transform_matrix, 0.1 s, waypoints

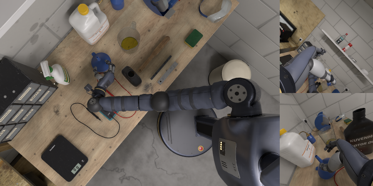R 605 -437 129, 33 -80 -50, -93 -38 0, 50, tips 15 14 124, 24 79 125, 6 80 125, -10 40 66, -22 39 59. L 359 53 690, 6 -99 -8, -100 -6 -7, 96, tips 15 12 123, 21 -106 124, 4 -106 125, -13 -107 122, -28 -104 102. Camera 436 -205 1198, -2 -7 -100, -100 8 1
right matrix: 0.190 -0.925 0.328 0.605 -0.466 -0.379 -0.800 -0.437 0.864 -0.001 -0.503 0.129; gripper: 0.050; thumb: 0.015 0.014 0.124; index: 0.024 0.079 0.125; middle: 0.006 0.080 0.125; ring: -0.010 0.040 0.066; little: -0.022 0.039 0.059
left matrix: -0.067 -0.996 0.063 0.359 -0.086 -0.058 -0.995 0.053 0.994 -0.072 -0.081 0.690; gripper: 0.096; thumb: 0.015 0.012 0.123; index: 0.021 -0.106 0.124; middle: 0.004 -0.106 0.125; ring: -0.013 -0.107 0.122; little: -0.028 -0.104 0.102

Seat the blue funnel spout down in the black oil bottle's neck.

right matrix: 0.218 -0.901 0.376 0.611 -0.453 -0.435 -0.778 -0.455 0.864 -0.001 -0.503 0.111; gripper: 0.044; thumb: 0.015 0.019 0.124; index: 0.024 0.077 0.125; middle: 0.006 0.078 0.125; little: -0.021 0.039 0.060
left matrix: -0.067 -0.996 0.063 0.359 -0.086 -0.058 -0.995 0.053 0.994 -0.072 -0.082 0.689
